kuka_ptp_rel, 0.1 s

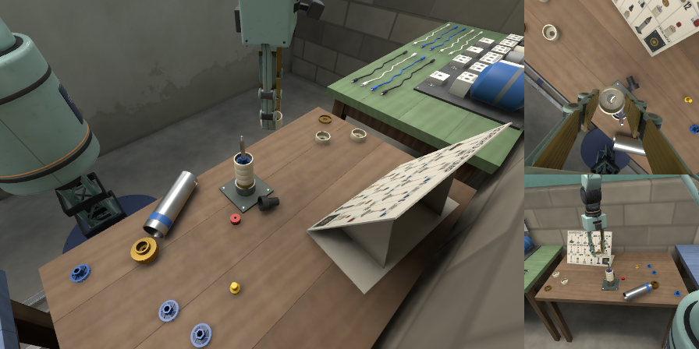R joints 51 40 115 1 24 1, 472 -543 265, 2 -2 -100, -80 -60 -1, 51. Torso joints 253. Camera 136 -888 584, 44 50 -74, 75 -67 0

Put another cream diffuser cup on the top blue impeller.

PTP_REL {A1 0.70, A2 -0.54, A3 2.44, A4 -0.22, A5 -2.02, A6 -0.33}
GRIP(42.3)
